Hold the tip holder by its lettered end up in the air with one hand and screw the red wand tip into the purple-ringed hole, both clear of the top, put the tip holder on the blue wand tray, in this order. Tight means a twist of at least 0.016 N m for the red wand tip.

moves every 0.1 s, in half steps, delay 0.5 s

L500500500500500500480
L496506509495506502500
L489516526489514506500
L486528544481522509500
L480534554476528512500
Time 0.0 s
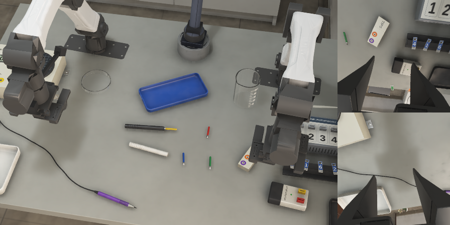C551 R421778483501600502597499475075 L565779446500600501597501475075

L480540559473532513500
L480542559472534515500
L483540556475530513500
L484536550478526510500
L488526534486518507500
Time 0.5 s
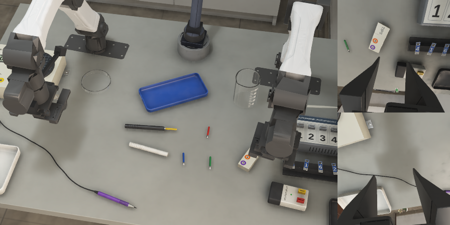C551 R421778483501600502597499475075 L563783452496600493594502466055

L492512518492510503500
hold
L497500503497504501500
L499500502
hold
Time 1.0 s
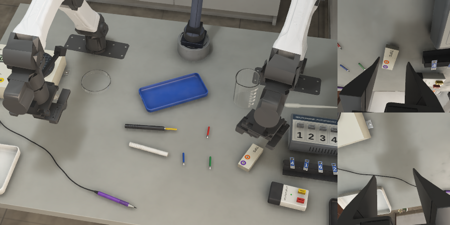C551 R421778483501600502597499475075 L558793464483596476583500444055

hold
L497506501
L498518499500500500500
L497526497499498497500
L495530496
L495534496498498499500
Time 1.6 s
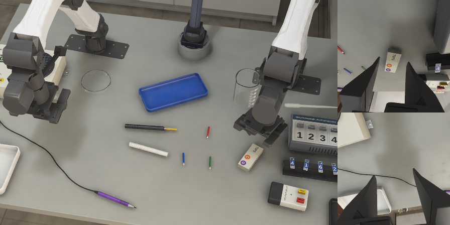C551 R421778483501600502597499475075 L558794466482595475582500442055

L496534494498498499500
L496532494496498498500
L495526496
L496520498
hold
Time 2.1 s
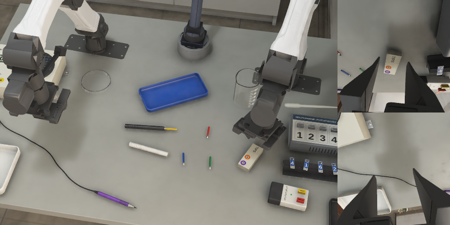C551 R421778483501600502597499475075 L557797465483595473582499443055

hold
hold
L501508503501500498460
L501508503501500498460
L501506503501500498460
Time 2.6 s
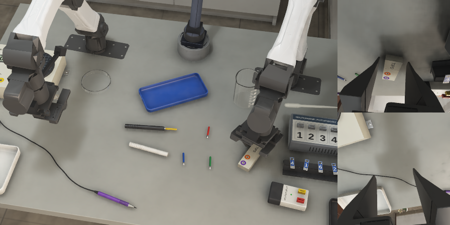C551 R421778483501600502597499475075 L556802463483594471583498444055

L501506503501500498468
hold
hold
R530504500498500499460 L498472504497504501500
R564506498496498498460 L496440505494508504500
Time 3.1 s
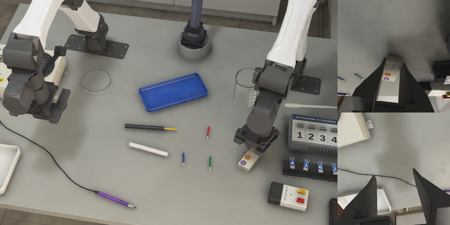C551 R421778483501600502597499475075 L556803463483594471583498444032

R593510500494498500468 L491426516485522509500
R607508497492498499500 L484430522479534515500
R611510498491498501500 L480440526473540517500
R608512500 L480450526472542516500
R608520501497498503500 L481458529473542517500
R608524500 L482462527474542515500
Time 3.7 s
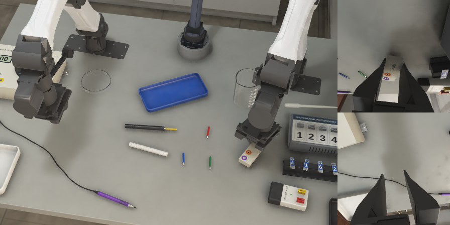C551 R429780483502600502597499475031 L556797464481594471581498441031

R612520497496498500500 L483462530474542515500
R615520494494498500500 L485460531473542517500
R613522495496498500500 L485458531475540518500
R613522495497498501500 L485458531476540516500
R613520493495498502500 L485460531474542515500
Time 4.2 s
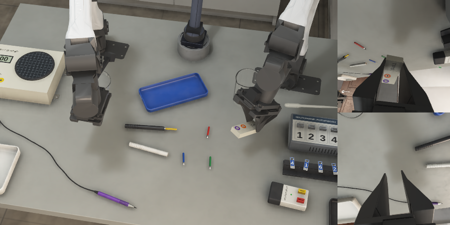C551 R456784483501600498597498477030 L553784470459582461558492419031

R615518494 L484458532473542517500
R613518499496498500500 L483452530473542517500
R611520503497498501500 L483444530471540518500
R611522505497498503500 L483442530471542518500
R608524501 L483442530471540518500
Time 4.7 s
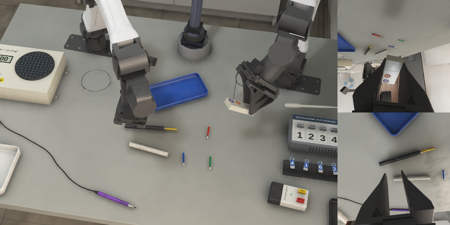C551 R484788482502600494598497479030 L549774477436568463530478407031

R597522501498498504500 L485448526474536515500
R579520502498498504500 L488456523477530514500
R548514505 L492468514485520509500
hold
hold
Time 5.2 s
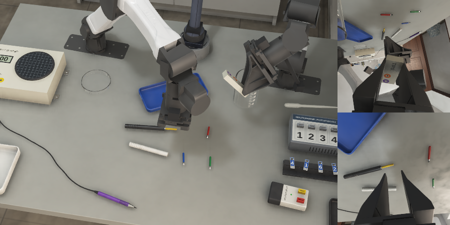C551 R511792483502599489598496481030 L545763485417551476502459409031

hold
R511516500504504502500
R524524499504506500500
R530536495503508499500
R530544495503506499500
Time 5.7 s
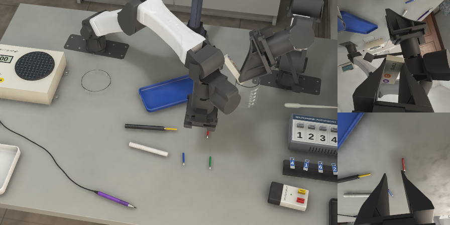C551 R525794483502599488598496482030 L544758488411544485490449414031

R519550497504504500500
R506550500
R502534505504502502500
R500522506
R498522506
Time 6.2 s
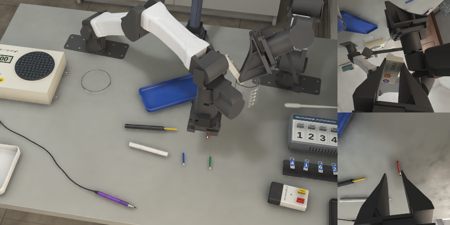C551 R529798482502599489598495479030 L544758488411544485490449414031

hold
hold
R498522506504500502470
hold
hold
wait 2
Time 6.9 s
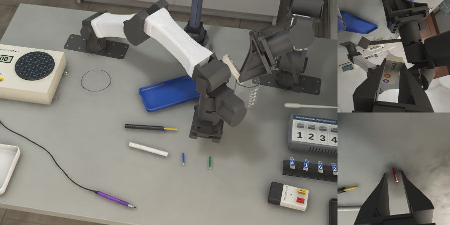C551 R530803482503599489597495477030 L544758488411544485490449414031

hold
R487474499502502501500 L482492482500502496500
R480432492502504494500 L461496464500502489500
R454414485505510489500 L442496452498502484500
R425416477510518487500 L427500450498500484500
R405420478511522485500 L416504457499500487500
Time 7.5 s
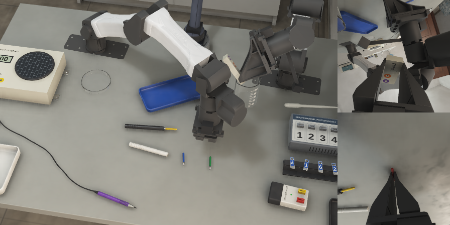C551 R531803481505599489597493477004 L544758488411544485490449414031

R400422485511524483500 L409504464497500492500
R400428495511524483500 L404502475496498494500
R404426506511524479500 L410520488499496491500
R409418516509524473500 L414546503504496484500
R416408524507528466500 L422568515508496480500
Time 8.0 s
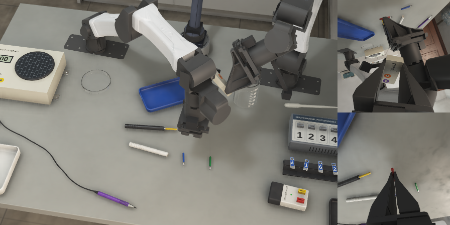C551 R520791478509600496594490468004 L532760480417554487483453413031

R421400534505530461500 L432590528513494473500
R424394542502532458500 L442614541518494466500
R428394553499532456500 L457642551521492459500
R433394561498534454500 L470670557
R436396571495536450500 L480694559525492441500
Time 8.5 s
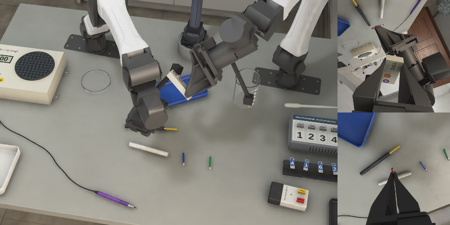C551 R493782476516599503585488448004 L505752473413546481488443419031

R443398576492538447500 L492718562526492433500
R450402583486540444500 L505742565525490424500
R458404586484542446500 L518764562524488417500
R468410587479544446500 L527784555522486410500
R482420581477546447500 L530790553519488408500
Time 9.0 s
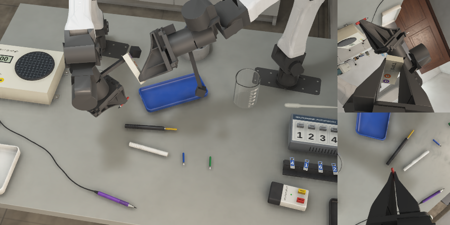C551 R469772484533594500564477427004 L478741479406526478502438422031

R496462576480542455500 L515696563512494440500
R507480561480542455500 L503600560504498469500
R510494550479542463500 L501544539
R513506538478542469500 L501518518500500494500
R526516515485530474500
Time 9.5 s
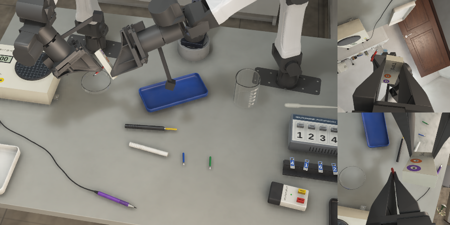C551 R453758501556579475525455414004 L462758493409535477500445416031

R536522497491514481500
R526516489
L503506499
R500500494499502497500
hold
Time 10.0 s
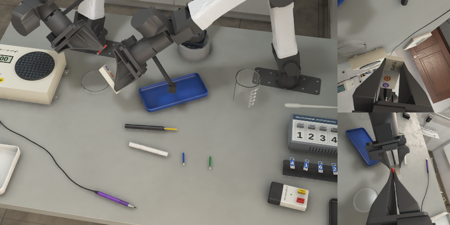C551 R454757515562556444482441421004 L461775502416550477493449414031

R503502499 L501506498
R507512499499502502500 L504512491492502494500
R512522498498504506500 L504518484482506492500
R515532495499504508500 L507520479473508491500
R518538492496506509500 L506518474469510491500
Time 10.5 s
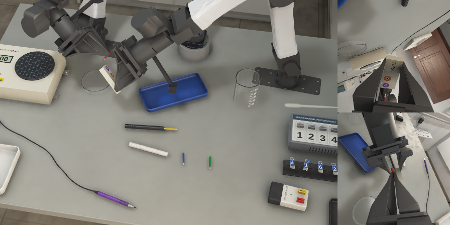C551 R458759514563551441476441423004 L461775502416550477492449414031

R519542491495508511500 L503514471469512491500
R516542492495508511500 L500508470468512493500
R515542491495508511500 L500506470466512494500
R515542491495506511500 L501506470467512495500
R516538492495506511500 L501506472471510497500
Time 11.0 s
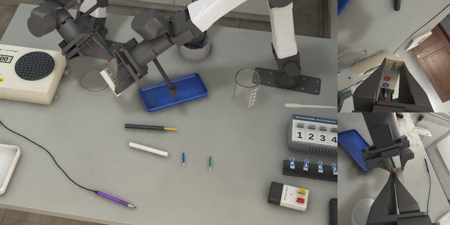C551 R460762514561551439476439424004 L462777500417551476487441420031

R512530492496506509500 L499504476476508496500
R506518496 L498502484484504498500
hold
hold
hold
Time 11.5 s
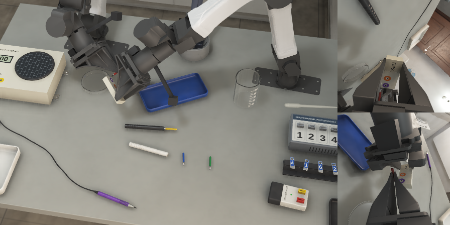C551 R465772512552554433476434428004 L463779494418550471473423442031

R507506499499496497500
R514510497501494492500
R517508496502494490500
R517508496501494492500
R512506496
R509506499502496496500
